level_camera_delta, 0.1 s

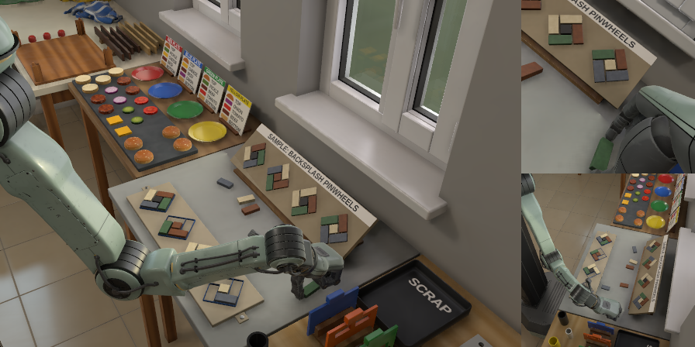R 127 911 797, -4 100 5, 76 -1 65, 29, tips 20 23 148, 20 89 150, 8 53 89, -13 49 79. Base. Camera 930, 1 60 80, 100 -1 0

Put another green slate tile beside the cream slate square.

R500501500500500500496t500504500i500496500m500500499r500500499 B500500500
